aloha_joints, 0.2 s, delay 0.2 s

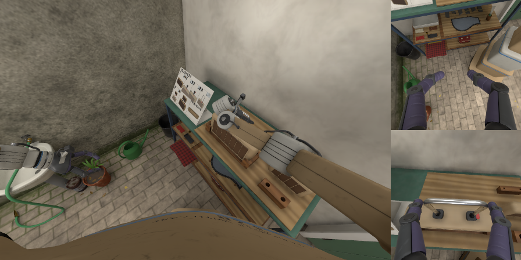R joints 53 -6 -62 41 36 -82 152, 597 -224 1081, 48 -56 -67, -76 -65 0, 126, tips 0 -75 146, 0 74 147. L joints -6 83 -21 93 -44 21 124, 313 453 1036, 29 -50 -82, -87 -50 0, 45, tips 0 31 146, 0 -31 146. Torso joints 725. Base. Head 2 52. Camera 90 6 1587, 61 2 -79, 3 -100 0
[-0.109, 1.447, -0.369, 1.621, -0.762, 0.369, 2.160, 0.36, 0.000, 0.031, 0.146, 0.000, -0.031, 0.146, 0.927, -0.104, -1.088, 0.708, 0.625, -1.433, 2.658, 1.00, 0.000, -0.075, 0.146, 0.000, 0.074, 0.147, 0.725, 0.000, 0.000, 0.000, 0.034, 0.908]

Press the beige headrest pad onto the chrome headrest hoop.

[-0.110, 1.448, -0.369, 1.621, -0.761, 0.370, 2.160, 0.36, 0.000, 0.031, 0.145, 0.000, -0.031, 0.146, 0.938, -0.089, -1.158, 0.803, 0.699, -1.540, 2.621, 1.00, 0.000, -0.075, 0.146, 0.000, 0.074, 0.147, 0.725, 0.000, 0.000, 0.000, 0.031, 0.906]
